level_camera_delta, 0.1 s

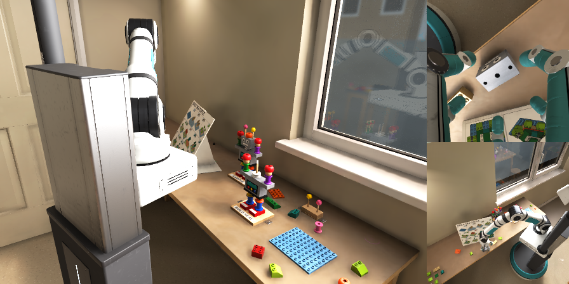R -281 536 1294, 1 100 0, 84 0 54, 95, tips 0 -56 146, 53 -17 147, 33 45 146, -33 45 147, -53 -17 147. Base. Camera 619, 0 35 94, 100 -1 0

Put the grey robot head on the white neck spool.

R500501500500500500501t500500500i500500500m500501500r500500500l500500500 B500500500
